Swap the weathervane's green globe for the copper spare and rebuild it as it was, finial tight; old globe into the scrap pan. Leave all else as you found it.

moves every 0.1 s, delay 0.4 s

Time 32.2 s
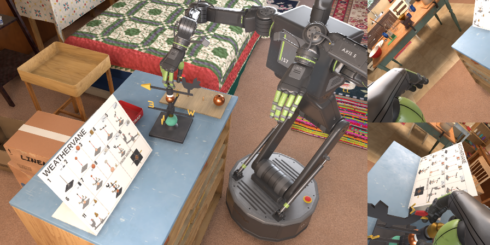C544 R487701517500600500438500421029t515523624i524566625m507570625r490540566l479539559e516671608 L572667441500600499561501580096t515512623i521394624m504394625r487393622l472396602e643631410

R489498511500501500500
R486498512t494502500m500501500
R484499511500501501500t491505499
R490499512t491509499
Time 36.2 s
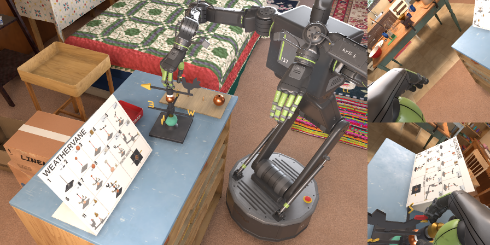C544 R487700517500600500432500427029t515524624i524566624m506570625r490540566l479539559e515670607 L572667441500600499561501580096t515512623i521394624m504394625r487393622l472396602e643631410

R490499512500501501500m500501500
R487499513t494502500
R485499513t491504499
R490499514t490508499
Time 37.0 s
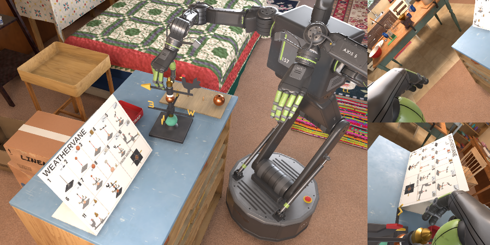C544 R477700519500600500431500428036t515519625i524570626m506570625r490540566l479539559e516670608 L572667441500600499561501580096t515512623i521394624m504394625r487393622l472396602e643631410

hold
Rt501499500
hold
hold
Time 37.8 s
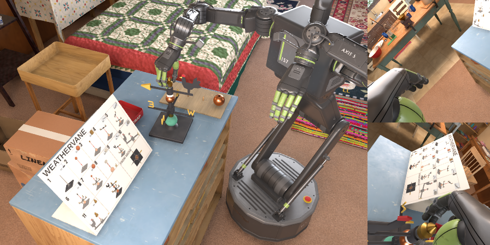C544 R482700519500600500430500429032t515523624i524570626m506570625r490540566l479539559e516670609 L572667441500600499561501580096t515512623i521394624m504394625r487393622l472396602e643631410

R502499485
R495498490500501500500
R491498498
R490498506e501496503
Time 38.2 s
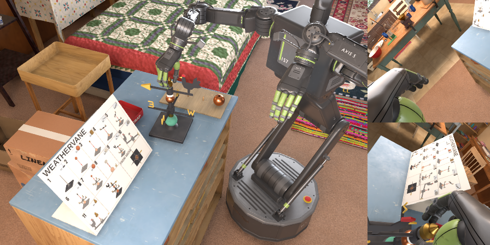C544 R484701518500600500430500429032t515523624i524570626m506570625r490540566l479539559e516670608 L572667441500600499561501580096t515512623i521394624m504394625r487393622l472396602e643631410

R490499511500501501500
R489499513t496501500
R486499512t492503500
R488499513500501500500t491506499
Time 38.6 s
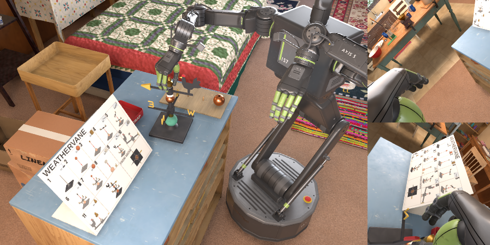C544 R482700514501600500429501429033t517522625i524570626m506570625r490540566l479539559e514670604 L572667441500600499561501580096t515512623i521394624m504394625r487393622l472396602e643631410

R496500514t491510498
R507499515t497507499
R514498515500501501500t501501500
R517498511t503499501
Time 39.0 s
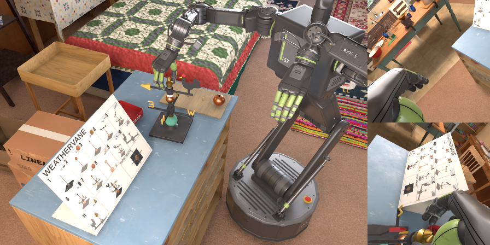C544 R478700519500600501429500430039t517516625i524570626m506570625r490540566l479539559e515670607 L573667441500600499561501580096t515512623i521394624m504394625r487393622l472396602e643631410

R515499503500501500500
R513499494t502499500
R514499488500500499500i500493499
R516499486i500491499
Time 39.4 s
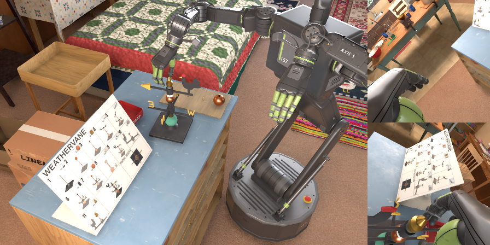C544 R480700525500600500428500431030t513525624i524571626m506570625r490540566l479539559e519669614 L572667441500600499561501580096t515512623i521394624m504394625r487393622l472396602e643630410

R517499489i500488498
R515499488500500499500i500489498
R506500487i500493498m501492498
R496500486i500501500m500490497
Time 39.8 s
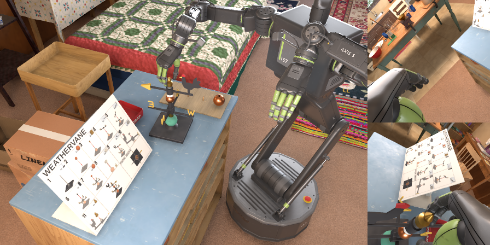C544 R484700522500600500426500433036t515524624i524577626m506572626r490540566l479539559e517669611 L571667441500600499561501580096t515512623i521394624m504394625r487393622l472396602e643631410

R488499485i500504501m500492498
R486499489500501500500i500505501m500499500
R487499498m500502501
R490499507500501501500
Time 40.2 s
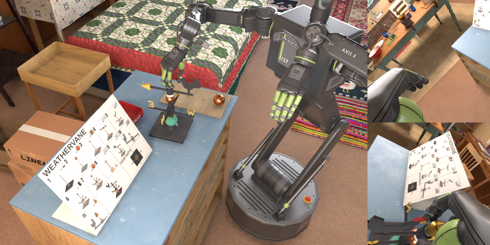C544 R487700518500600500426500433031t515524624i524566624m507574626r490540566l479539559e516670608 L572667441500600499561501580096t515512623i521394624m504394625r487393622l472396602e643630410

R492498512500501501500
R490498514t495501500
R486499513500501501500t492502499
R488500513t491506499
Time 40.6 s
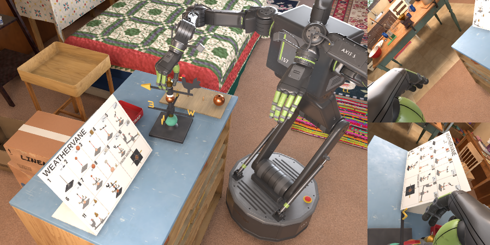C544 R481700514501600500425501433032t518523625i524570625m507569625r490540566l479539559e514671604 L572667441500600500561500580096t515512623i521394624m504394625r487393622l472396602e643630410

R497500515500501500500t492510498
R508499515
R515498514500501500500t501501500e508493518
R517497509t503499501e506495513
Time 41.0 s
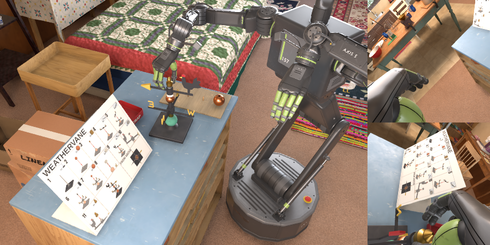C544 R478700519500600500425500434039t517516625i524570625m506570625r490540566l479539559e515670607 L573667441500600499561501580096t515512623i521394624m504394625r487393622l472396602e643631410

R515498502t503498501
R513499494
R513499487500500500500i500493500
R516499485i501491499
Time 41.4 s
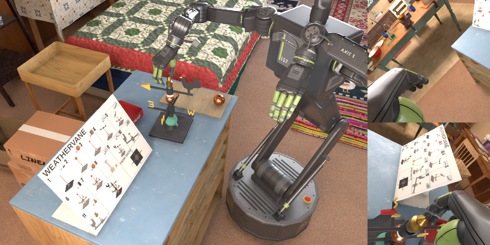C544 R480700525500600500424500435030t512525624i524571625m506570625r490540566l479539559e518669613 L572667441500600499561500580096t515512623i521394624m504394625r487393622l472396602e643631410

R517499488500500499500i500489499
R514499488500500499500i500489498
R505499487m500491498
R495499485i500501500m500489497
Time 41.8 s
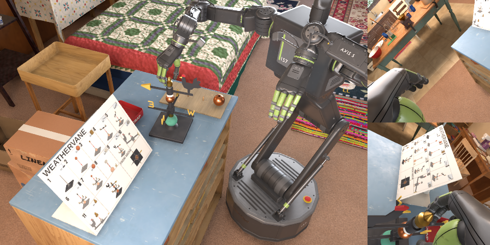C544 R484700522499600500423499437036t515523624i524577626m506571626r490540566l479539559e517669611 L571667441500600499561501580096t515512623i521394624m504394625r487393622l472396602e643631410

R487500486500501500500i500504501m500492498
R486500491m500499500
R488499499500501500500m500502501
R491498507i500501500m500503501
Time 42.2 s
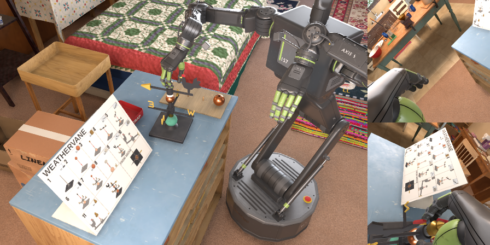C544 R487700517500600500422500437030t515523624i524565624m506572626r490540566l479539559e515670605 L572667441500600499560501580096t515512623i521394624m504394625r487393622l472396602e643631410

R492498512
R490499514500501501500
R487499513t494504499
R489499513500501500500t493507499
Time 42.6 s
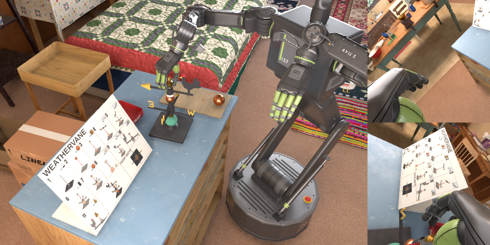C544 R481700514501600500422500438033t517522625i524570625m506569625r490540566l479539559e514670603 L572667441500600499561501580096t515512623i521394624m504394625r487393622l472396602e643631410

R498499514500501500500t493510498
R509499508t498506499
R517498497t501500500
R517498491500501500500t503498501
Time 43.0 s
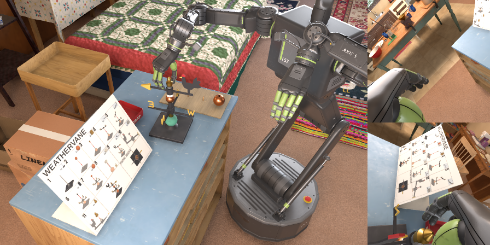C544 R478700518500600500421500439039t519516625i524570625m506570625r490540566l479539559e515670606 L573667441500600499561501580096t515512623i521394624m504394625r487393622l472396602e643631410

R510499493
R503499498
hold
hold
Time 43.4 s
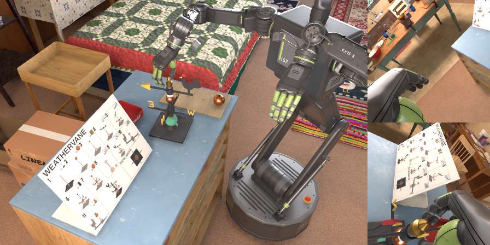C544 R481700520500600500420500439030t513525624i524570625m506570625r490540566l479539559e516670608 L572667441500600499561501580096t515512623i521394624m504394625r487393622l472396602e643631410

Rt500506500i500495500m500495500
R502499501500499501500
Rt500506500i500495500m500495500
R501499500500499500500t500505500i500495500m500495500
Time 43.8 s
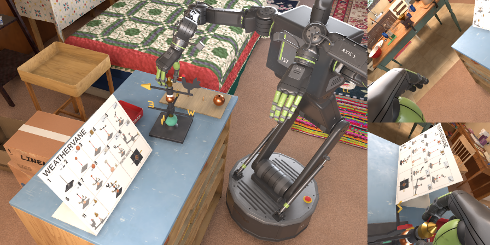C544 R482700519500600500420500440032t515523625i524570625m506570625r490540566l479539559e515670607 L572667441500600499561501580096t515512623i521394624m504394625r487393622l472396602e643631410

Rt500505500i500495500m500495500
R501499500500497500500t500500499i499500500m500497500
R502499501500487500500t500507498i499498499m500498499r500500499
R502499501500476500500t501512496i499495498m500496497r500500497l500500498e504497509
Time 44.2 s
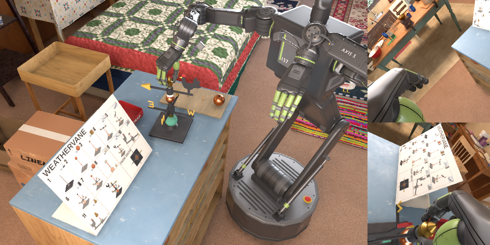C544 R482700520500600500421500439022t515529625i524565625m506565625r490540566l479539559e516670608 L572667441500600499561501580096t515512623i521394624m504394625r487393622l472396602e643631410

R501497501500468501500t501515496i499493498m500494497l501500497
R501496501500465501500t501514496i499492498m500493497r500500497
R500496501499468501500r500500497l501501497
R500496500499475501500
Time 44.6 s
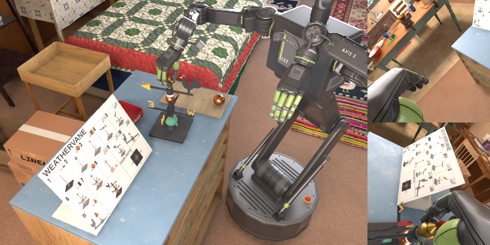C544 R482700520500600500429500429019t515530624i523565626m506564626r490540566l479539559e517670609 L572667441500600499561501580096t515512623i521394624m504394625r487393622l472396602e643631410

R501497500500486501500r500500497l500500498
R501498500500495500500r500500497l500500498
hold
Rr500501497l500501498
